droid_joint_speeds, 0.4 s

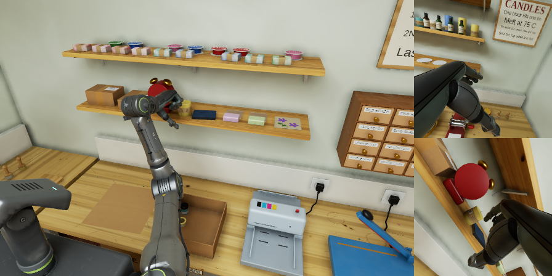R joints 87 -5 95 -31 -112 -13, 728 -61 512, 51 -43 -74, 86 18 49, 66, tips 18 -2 148, 18 112 149, 7 52 88, -12 48 78, -25 46 71. L joints 33 128 121 69 -107 137, 419 644 567, 63 42 -65, 34 -91 -25, 114, tips 18 13 147, 25 -124 148, 5 -124 149, -15 -125 145, -33 -123 122. Torso joints 675. Camera -191 -450 962, 84 24 -50, 27 -96 0

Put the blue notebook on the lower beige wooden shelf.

[-0.08, 0.02, 0.26, 0.08, 0.05, -0.08, 0.42, 0.000, 0.000, 0.000, 0.000, 0.000, 0.000, 0.000, 0.000, 0.000, 0.000, 0.000, 0.000, 0.000, 0.000, 0.000, 0.00, 0.01, 0.00, 0.01, 0.00, 0.00, 0.00, 0.000, 0.000, 0.000, 0.000, 0.000, 0.000, 0.000, 0.000, 0.000, 0.000, 0.000, 0.000, 0.000, 0.000, 0.000, 0.000]
